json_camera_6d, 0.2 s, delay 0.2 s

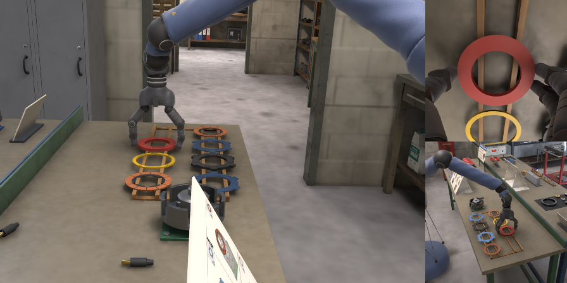R -174 -2 1435, -3 95 32, 100 2 4, 117, tips 0 -71 176, 15 68 178, -15 68 178. Base. Camera 489, 4 -95 -32
{"arm": {"position": [-0.174, -0.002, 1.435], "rotation": [-0.028, -0.322, 0.946, 0.999, 0.021, 0.036], "gripper": 0.117, "thumb": [0.000, -0.071, 0.176], "index": [0.015, 0.068, 0.178], "middle": [-0.015, 0.068, 0.178]}, "base": [0.000, 0.000, 0.000]}

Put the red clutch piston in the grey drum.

{"arm": {"position": [-0.174, -0.002, 1.436], "rotation": [-0.027, -0.322, 0.946, 0.999, 0.021, 0.036], "gripper": 0.099, "thumb": [0.000, -0.063, 0.177], "index": [0.015, 0.060, 0.179], "middle": [-0.015, 0.059, 0.179]}, "base": [0.000, 0.000, 0.000]}
